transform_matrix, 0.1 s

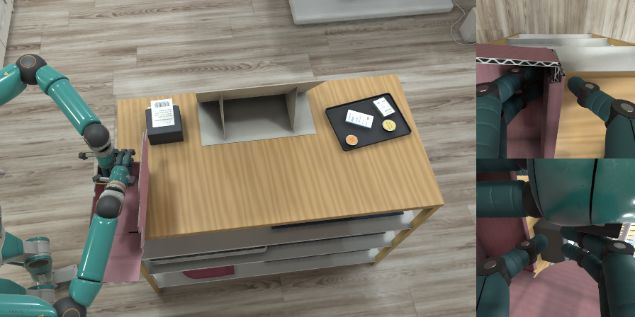R 555 142 926, 31 86 -40, 10 39 92, 13, tips 0 -17 147, 12 13 146, -12 13 146. L 486 158 848, -2 4 -100, 20 98 4, 26, tips 0 22 146, 12 -21 147, -12 -21 147. Base. Camera 697 -610 2203, 14 45 -88, 96 -27 1
right matrix: -0.944 0.103 0.313 0.555 0.328 0.388 0.861 0.142 -0.033 0.916 -0.400 0.926; gripper: 0.013; thumb: 0.000 -0.017 0.147; index: 0.012 0.013 0.146; middle: -0.012 0.013 0.146
left matrix: -0.980 0.199 -0.017 0.486 0.198 0.979 0.041 0.158 0.025 0.037 -0.999 0.848; gripper: 0.026; thumb: 0.000 0.022 0.146; index: 0.012 -0.021 0.147; middle: -0.012 -0.021 0.147
base: 0.000 0.000 0.000

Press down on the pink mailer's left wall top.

right matrix: -0.944 0.115 0.308 0.556 0.328 0.400 0.856 0.142 -0.025 0.909 -0.415 0.924; gripper: 0.047; thumb: 0.000 -0.051 0.150
left matrix: -0.980 0.199 -0.028 0.487 0.199 0.980 -0.005 0.158 0.026 -0.010 -1.000 0.846; middle: -0.012 -0.021 0.146
